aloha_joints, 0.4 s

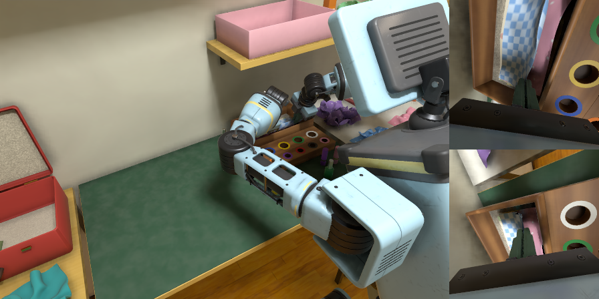R joints 131 18 -103 79 -102 70 -25, 666 -78 72, 40 0 -92, -92 1 -40, 2. L joints 122 21 -89 80 68 -79 -29, 666 92 72, 40 0 -92, -92 0 -40, 2. Torso joints 322. Base. Camera -148 611 762, 72 -31 -63, -44 -89 -7
[2.121, 0.363, -1.546, 1.400, 1.191, -1.374, -0.504, 0.02, 2.281, 0.307, -1.795, 1.371, -1.777, 1.227, -0.431, 0.02, 0.322, 0.000, 0.000, 0.000]

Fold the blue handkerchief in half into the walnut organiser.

[2.115, 0.361, -1.543, 1.396, 1.208, -1.386, -0.512, 0.03, 2.274, 0.310, -1.795, 1.376, -1.767, 1.233, -0.432, 0.00, 0.322, 0.000, 0.000, 0.000]
